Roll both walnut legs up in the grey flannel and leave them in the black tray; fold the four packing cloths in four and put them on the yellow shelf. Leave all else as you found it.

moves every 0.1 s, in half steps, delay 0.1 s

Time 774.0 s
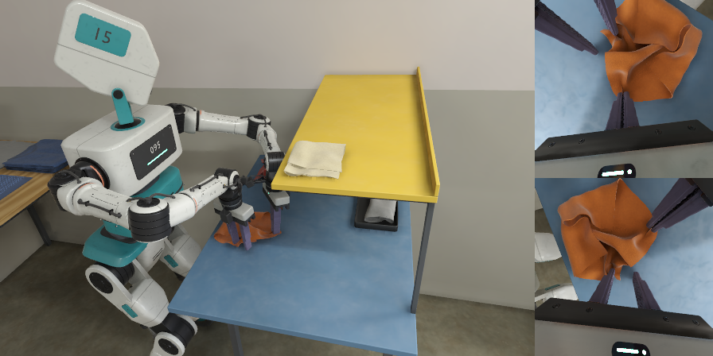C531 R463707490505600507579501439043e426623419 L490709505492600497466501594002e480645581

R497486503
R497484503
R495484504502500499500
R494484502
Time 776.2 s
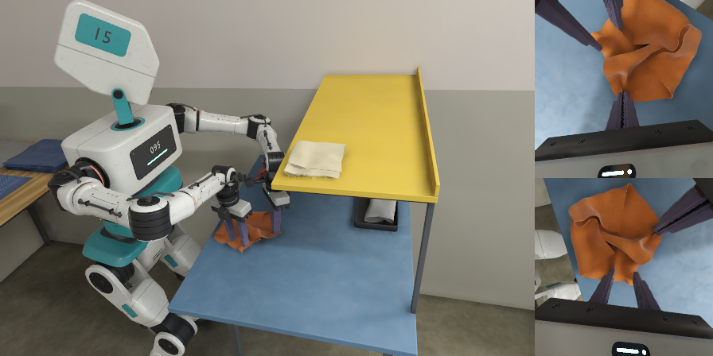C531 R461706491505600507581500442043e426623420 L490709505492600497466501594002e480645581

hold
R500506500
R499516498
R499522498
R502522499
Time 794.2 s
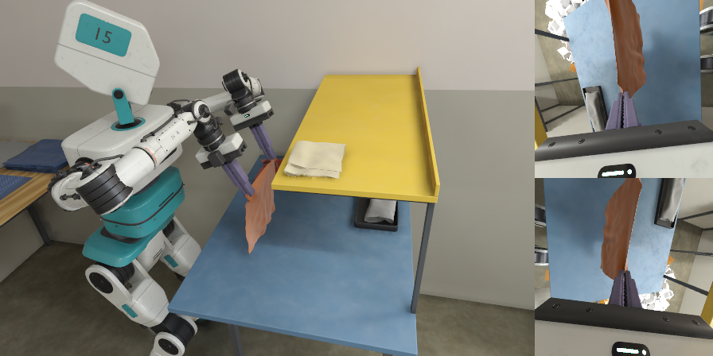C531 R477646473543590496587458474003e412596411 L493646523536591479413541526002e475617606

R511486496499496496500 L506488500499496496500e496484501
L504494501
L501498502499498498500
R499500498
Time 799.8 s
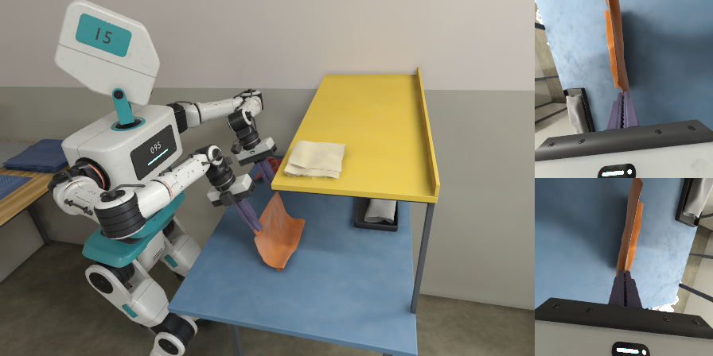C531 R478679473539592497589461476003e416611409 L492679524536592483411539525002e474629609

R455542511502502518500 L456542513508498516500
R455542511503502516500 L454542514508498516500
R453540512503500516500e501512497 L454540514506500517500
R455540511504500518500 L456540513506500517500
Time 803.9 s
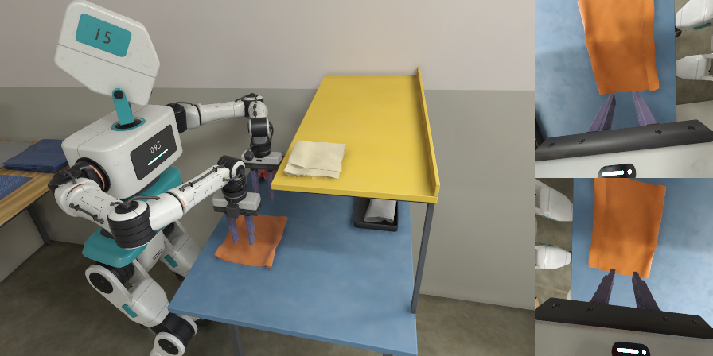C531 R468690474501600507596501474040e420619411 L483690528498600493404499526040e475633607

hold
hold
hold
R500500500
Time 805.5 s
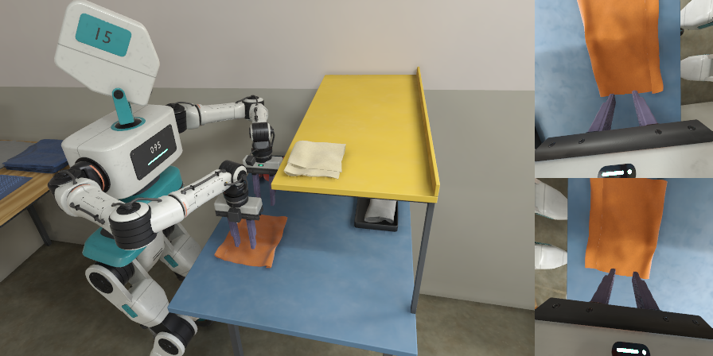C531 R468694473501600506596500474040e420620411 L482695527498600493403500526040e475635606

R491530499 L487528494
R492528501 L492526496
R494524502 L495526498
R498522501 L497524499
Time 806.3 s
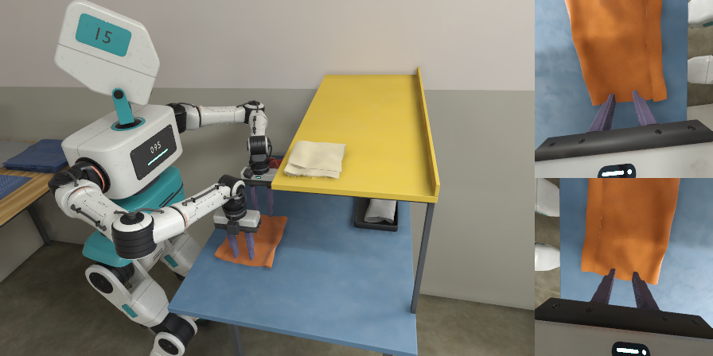C531 R466705473501600506596500474040e419626410 L480705526498600493403500526040e474640605

R500506500 L500506500
hold
hold
hold
R500506500 L500506500
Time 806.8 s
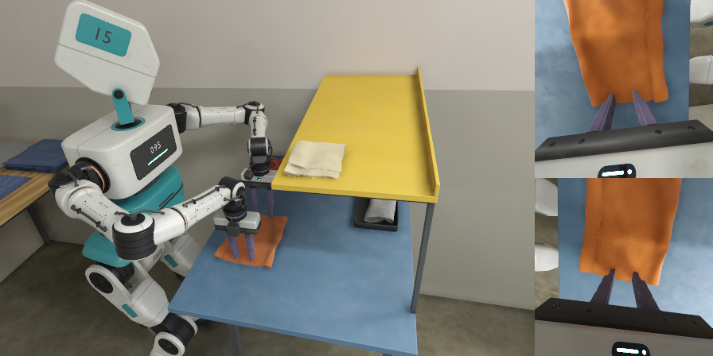C531 R466706473501600506596500474040e419627410 L480706526498600493403500526040e474640605

R500514500 L498516501
R500520500 L499520503
R500520500 L501518502
R500516500 L500518500
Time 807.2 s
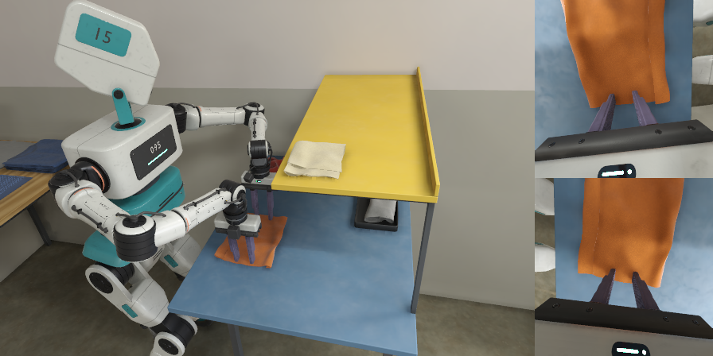C531 R466709473502600506596500474040e419628410 L480709526498600493403500526040e474641606

R500518500 L500516500
R500514500 L500512500
R500512500
L500510500500500500500
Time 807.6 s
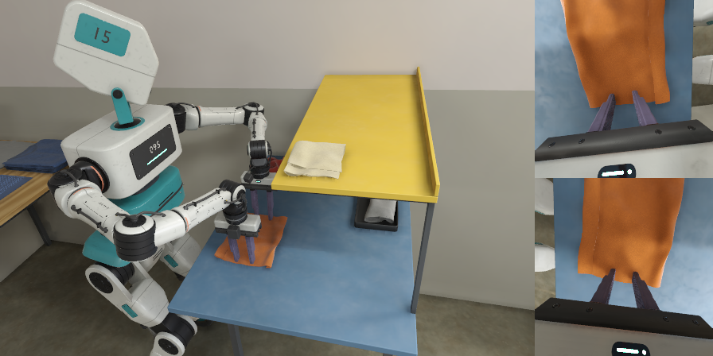C531 R466709473502600506596500474040e420628411 L480709526498600493403500526040e474641605

R500510500
R500510500502500499496 L500510500500500500495
R500508500
hold
R500510500
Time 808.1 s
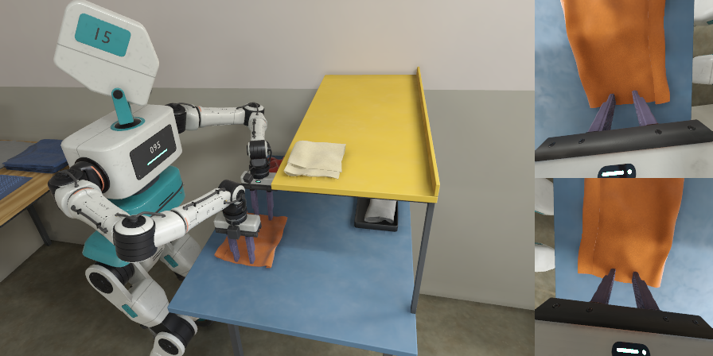C531 R466709473502600506596500474040e419629410 L480709526499600494403500526040e474641605

L501508502
hold
L501510502
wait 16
R500512500 L501512502
hold
R499510498 L501510502
R499510498501500502495 L501510502500500500495
hold
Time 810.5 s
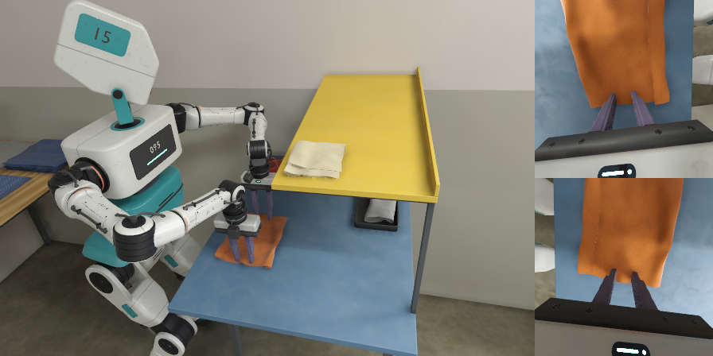C531 R466709473502600507596500474036e419629410 L480709526499600493403500526036e474641605

R500510500500500500500
hold
R498512501
hold
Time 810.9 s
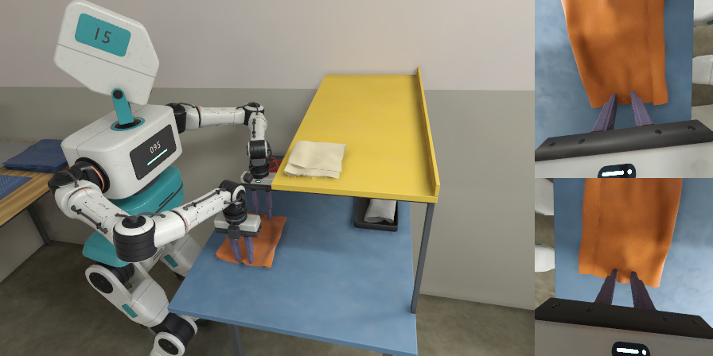C531 R466709473502600507596500474031e419629410 L480709526499600493404500526031e474641605

R497512499501500502495 L503512501500500500495
hold
R499512498
L501510502
R499512498500500500495 L501510502500500500495
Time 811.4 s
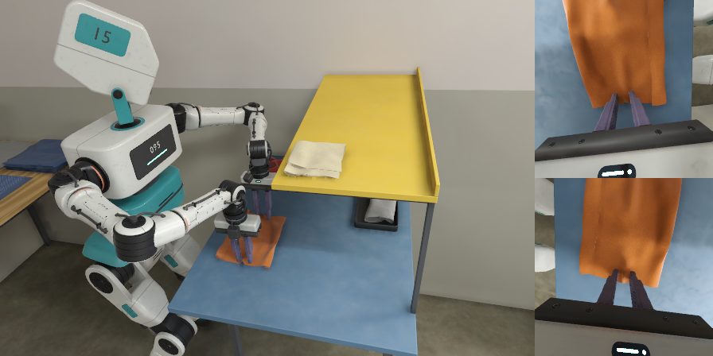C531 R466709473502600507597500474026e419629410 L480709526499600493404500526026e474641605

hold
hold
R499510498
R499510498501500502495 L503510501500500500495
R499512498
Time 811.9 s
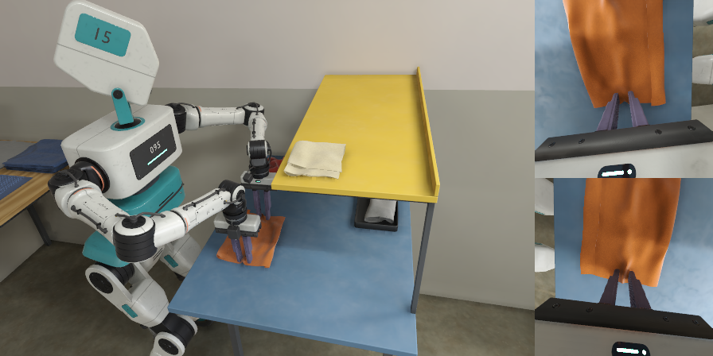C531 R466709473502600507597500474022e419629410 L480709526499600493404500526022e474641605

hold
hold
R499510498500500500495 L502512499500500500495
hold
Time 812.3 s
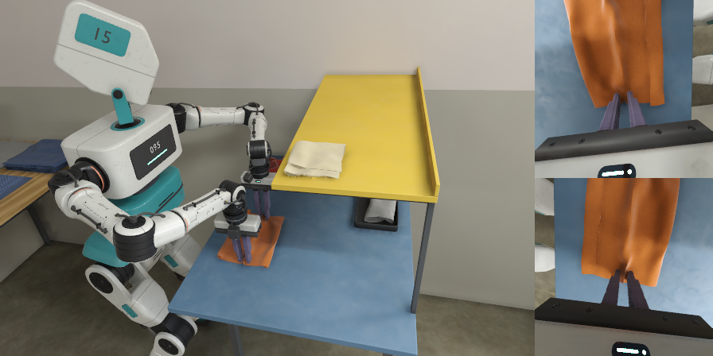C531 R466709473502600507597500474012e419629410 L480709526499600493404500526013e474641605

R497512499 L501510502
hold
R498512501501500502494 L500510500500500500494
R499512498501500502494 L500510500501500502494
R499510498
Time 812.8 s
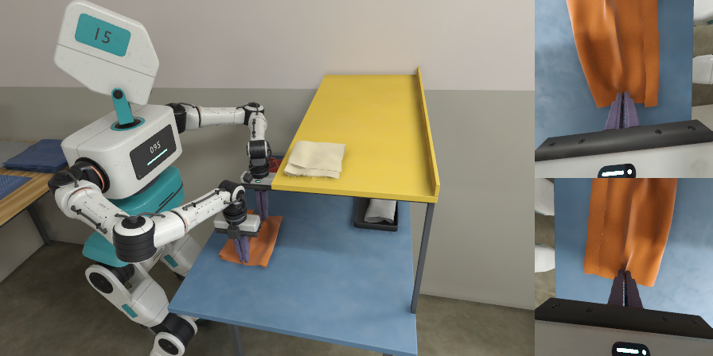C531 R466709473502600507597500474004e419629410 L480709526499600493404501527004e474641605

hold
hold
R499512498
hold
hold
hold
hold
R499510498
hold
hold
R499512498
hold
hold
hold
hold
R499510498
hold
hold
R499512498
hold
hold
hold
hold
R499510498
hold
hold
R499512498
hold
hold
hold
hold
R499510498
hold
hold
R499512498
hold
hold
hold
hold
R499510498
hold
hold
R499512498
hold
hold
hold
hold
R499510498
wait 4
R499508498 L501508502
R499506498 L501506502
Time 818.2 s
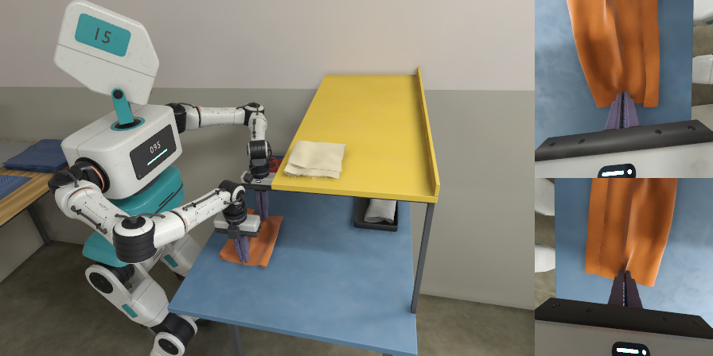C531 R466709473502600507597500474003e419629410 L480709526498600494404500527004e474641605

R499502498 L500502500
R499496498 L500496500
R500490500 L501490502500500500495
R500482500 L501482502
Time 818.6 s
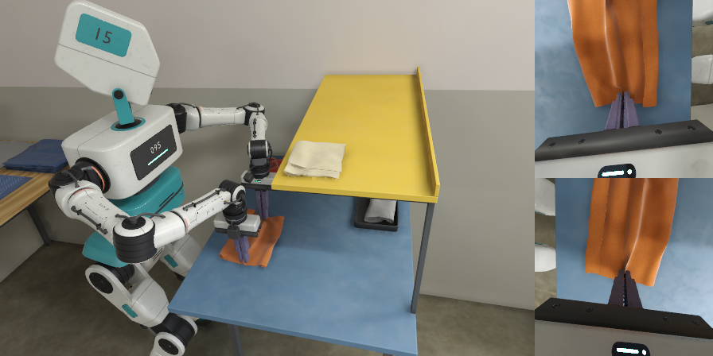C531 R465708473502600507597500474003e419629410 L480708526498600494404500527004e474641605

R500478500498500501500 L500478500
R503472501 L502474499
R503468501498502501500 L502470499502500499500
R501466502498502501500 L500466500
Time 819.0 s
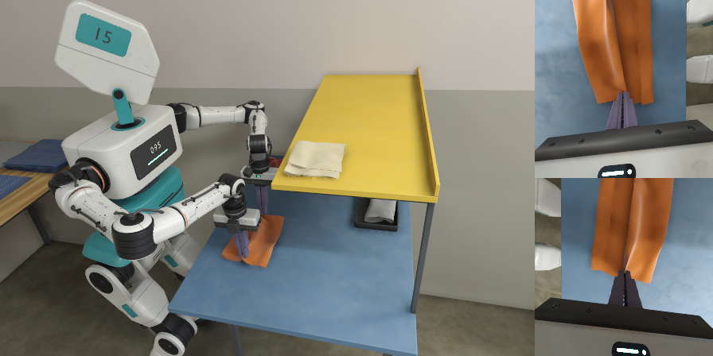C531 R466703473501600506596500474003e419626410 L480703526498600494404500527002e474640605

R499466503498500501500 L499464498502500499500
R500462500497500499500 L500462500502500499500
R502460499497500499500 L502458499501500497500
R504454499497500497500 L502454499501500496500
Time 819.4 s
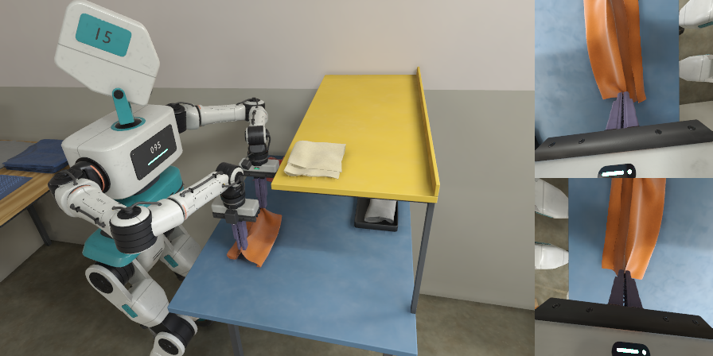C531 R466695474502600504596499473003e420623411 L480694526499600495404501527002e475636604

R504452499e499470503 L504452499
R501452497499500496500e496468501 L504452499501500497500
R503454497497500497500 L504454499501500496500
R503458497497504497500 L503460497500502494500
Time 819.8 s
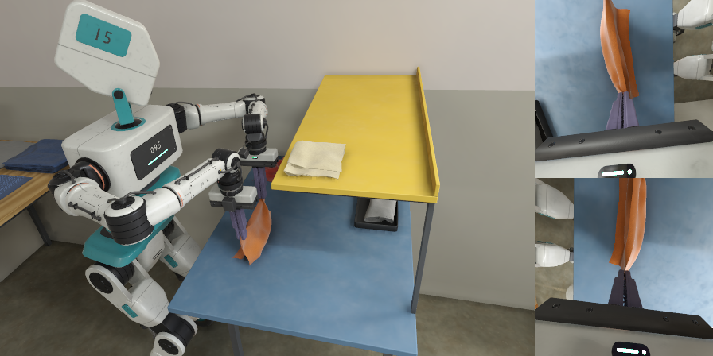C531 R466684473504600503596496473003e419616411 L481684526502600495404503527002e476632603

R502464499496508495500 L507466495500506494500
R497470499495514493500 L514468491497514492500
R495472498492522490500 L522470484496522489500
R490472495492526490500 L532472476497524486500
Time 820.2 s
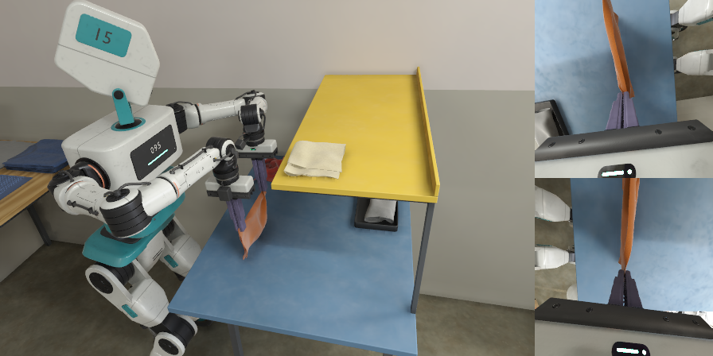C531 R466676473509600499593491465003e418612411 L483676524507600493406509534002e477629602

R488474496492524490500 L537476472497524486500e507484485
R489480493492524490500 L540480469495526487500e504486488
R489484493492526490500 L540484469495526487500
R491488493492526490500 L539488467495524487500
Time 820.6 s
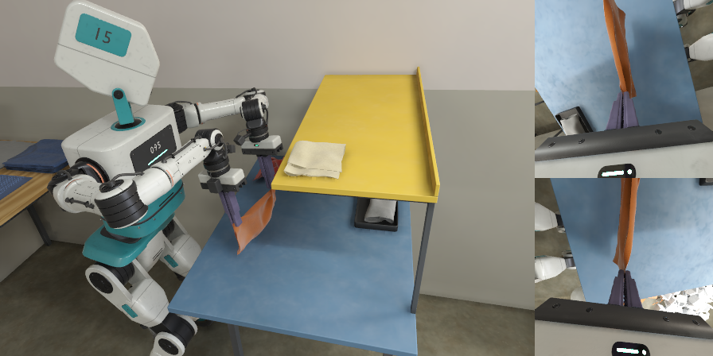C531 R464672472515598492585482451003e417606412 L490672519514598489414518549002e478625598

R495494491493524492500 L537492466493524487500
R497498491491522493500 L532496465492522490500
R499500492491522493500 L528500465491522493500
R499502490491522493500e505482515 L527502463490522491500
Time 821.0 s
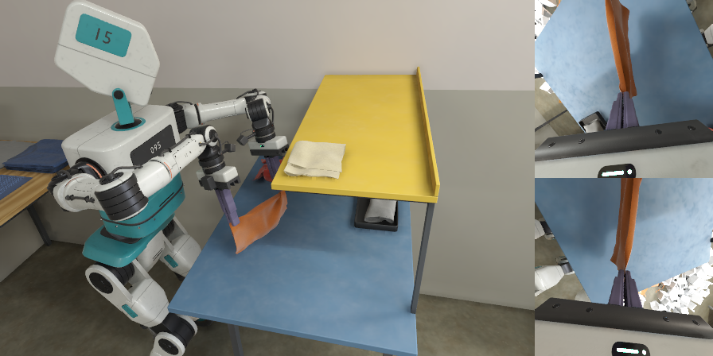C531 R463670470520596482573474438003e418603414 L498670512520596482426526562002e479626595

R499502490491522493500 L527504461490522491500
R499504490491520493500 L526504459491520493500
R499506490491520493500 L523506458491520493500
R498508488494520494500 L522508460493520492500
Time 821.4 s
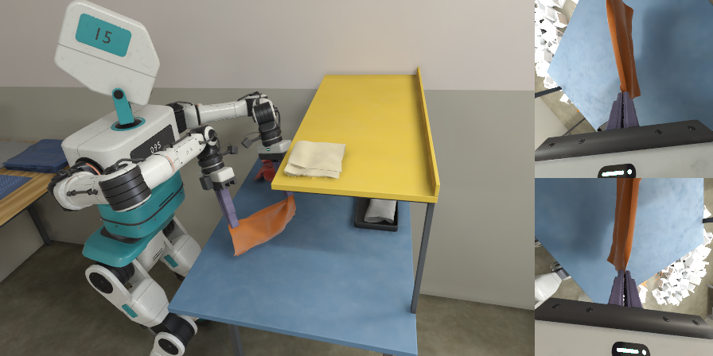C531 R463671468522593471559464428003e419600417 L504670502521594472440535572002e480628593

R499508490494518494500 L520508466493518492500
R498508494494512496500 L514508472494514494500
R499506496497508497500 L510506480494508496500
L505502490497504499500
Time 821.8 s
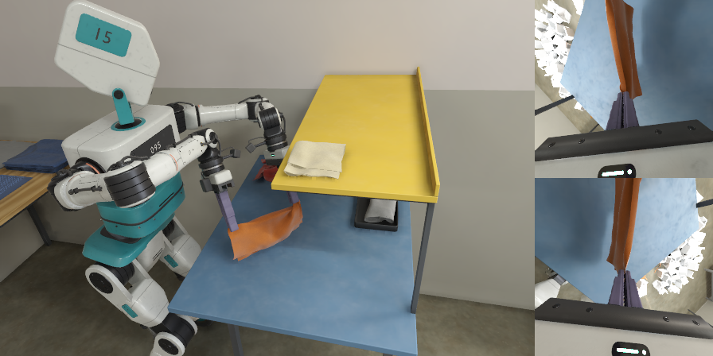C531 R462672466522591465549458423003e421600420 L508672495522591465451541577002e481630590

R499500498500502500500 L501500497
hold
hold
hold
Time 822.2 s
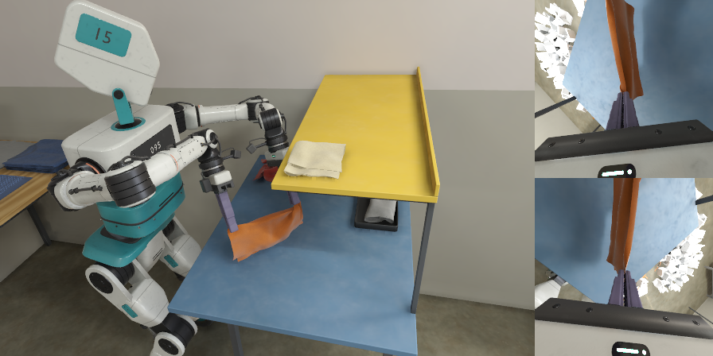C531 R462672465522591464547458422003e421600420 L508672494522591464452542577002e481630590

hold
hold
hold
hold
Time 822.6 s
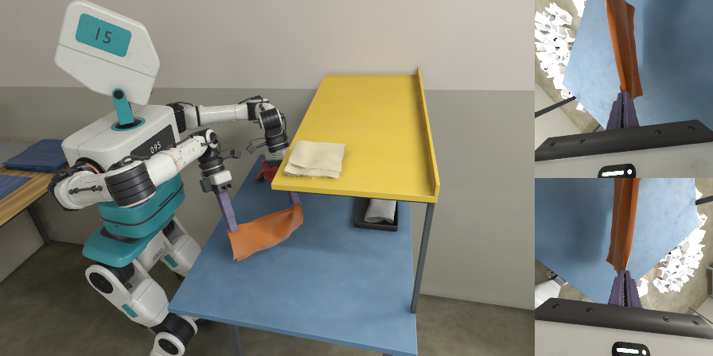C531 R462672466522591464547458422003e421600420 L508672494522591464452542577002e481630590

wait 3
R502504499497502499500 L502504495499502498500
R502510499 L505510490499504498500
R501516497497504499500 L507516489497504499500
R499518498497504499500 L504518492497504497500
R498520505497502499500 L498520501497504497500
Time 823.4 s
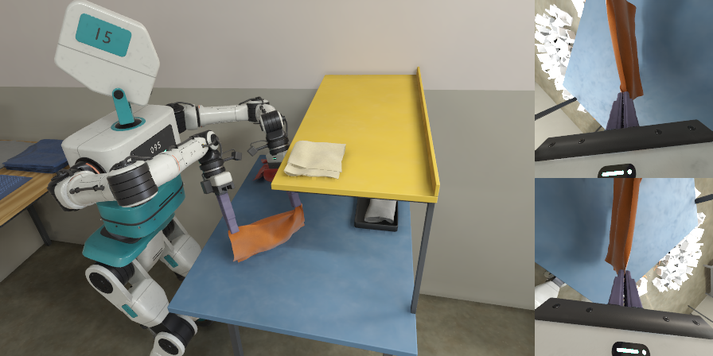C531 R463674465522590463546457422003e422600421 L509674493522590463454543578002e481632589

R494522513497502499500 L493522511
R491524516497500499500 L491524516497500499500
R488526519 L490526518
R486530522499500498500 L488530521
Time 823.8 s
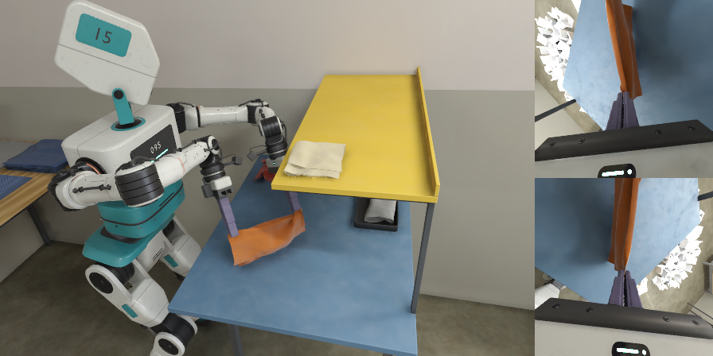C531 R462678467522589461544455422003e425602424 L508678494522589461456545578002e480635593

R487534524 L487532524
R486536526 L486536526497500499500
R485538529498500501500 L485538529e484508539
R483538529 L483538529e485508535
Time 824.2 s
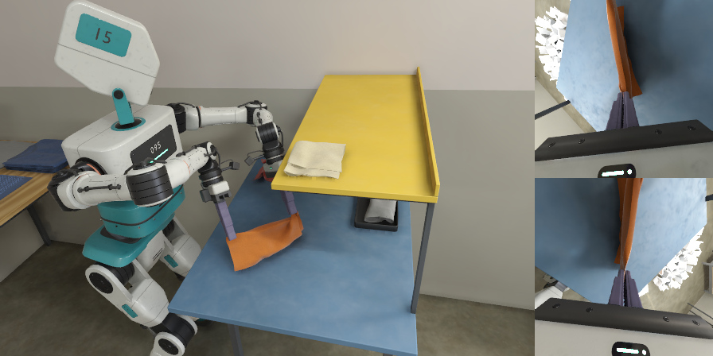C531 R458686472523589460544454423003e428606428 L505686499523589460456546577002e477638599

R483536529499500498500 L485536529
R483536529 L483536529
R483534529e514514535 L483534529
R483532531 L483532529
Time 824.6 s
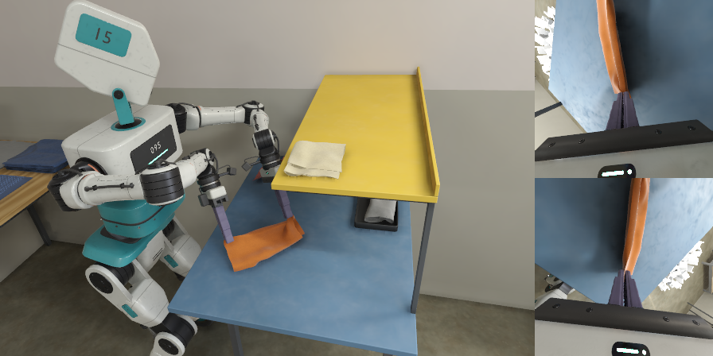C531 R455694479524588459543452423003e433611436 L502694506523588460456547577002e473640607

R483530529 L483530529
R483528529 L483528529
R484526527 L485528529
R487522524 L487522524
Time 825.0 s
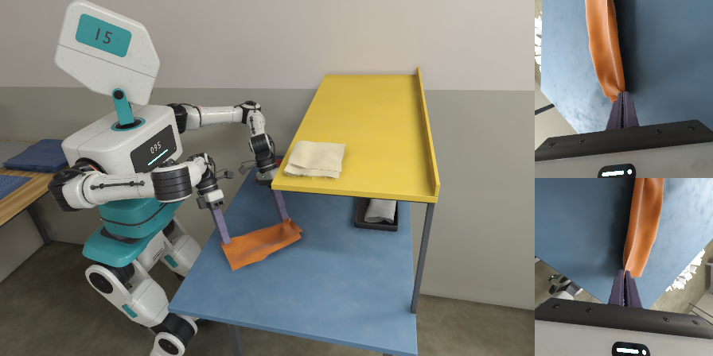C531 R451700485524588459543453423003e435615443 L498700511523588460456547577002e469642613

R488518521 L488518521
R491512516 L491512516
R494510513 L492510513
R494508508 L495508510
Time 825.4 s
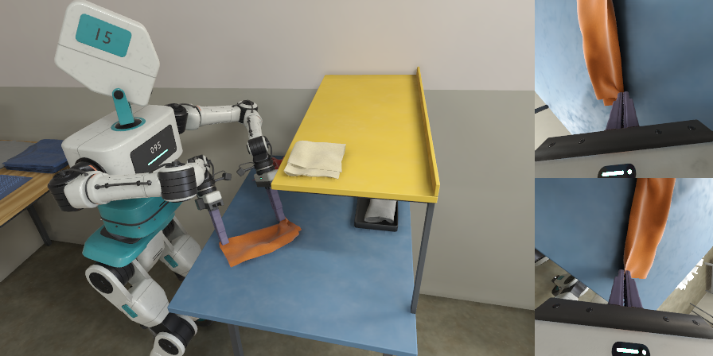C531 R448705490524588459543453423003e437618448 L495705517523588459456547577002e466643618

R496504506
L498502501
hold
L500500500
